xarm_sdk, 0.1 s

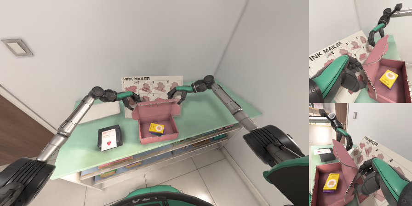R 542 -194 187, -19 46 -87, 67 71 23, 36, tips 15 21 124, 21 72 125, 4 72 125, -13 73 122, -27 75 109. L 536 33 183, -16 -45 -88, -70 67 -22, 36, tips 15 -22 125, 21 -73 126, 4 -73 125, -13 -73 122, -27 -75 109. Base. Head -8 42. Camera 104 -12 628, 70 -10 -70, -14 -99 1
right.set_servo_cartesian([542.0, -194.0, 186.5, 165.5, -26.0, 143.2])
right.set_gripper_position(316)
right.move_thumb(14.9, 21.4, 124.4)
right.move_index(21.1, 71.9, 124.9)
right.move_middle(4.1, 72.4, 125.0)
right.move_ring(-12.5, 73.2, 121.7)
right.move_little(-27.5, 75.2, 109.1)
left.set_servo_cartesian([536.3, 33.5, 183.5, -165.9, -25.2, -139.9])
left.set_gripper_position(317)
left.move_thumb(14.7, -21.8, 124.6)
left.move_index(21.1, -72.6, 125.6)
left.move_middle(3.9, -72.6, 125.2)
left.move_ring(-12.5, -73.3, 121.8)
left.move_little(-27.4, -75.3, 109.2)
base.move(0.0, 0.0, 0.0)
head.move(-8.0, 42.0)

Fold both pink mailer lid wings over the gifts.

right.set_servo_cartesian([536.2, -189.5, 185.2, 165.0, -28.4, 139.6])
right.set_gripper_position(319)
right.move_thumb(14.9, 21.1, 124.4)
right.move_index(21.0, 71.7, 125.1)
right.move_middle(4.1, 72.4, 124.8)
right.move_ring(-12.6, 73.1, 121.7)
right.move_little(-27.4, 75.1, 109.1)
left.set_servo_cartesian([531.0, 29.1, 183.3, -165.7, -28.0, -135.4])
left.set_gripper_position(320)
left.move_thumb(14.8, -21.4, 124.6)
left.move_index(21.0, -72.5, 125.6)
left.move_middle(3.9, -72.1, 125.2)
left.move_ring(-12.5, -73.2, 121.8)
left.move_little(-27.4, -75.1, 109.2)
base.move(0.0, 0.1, 0.0)
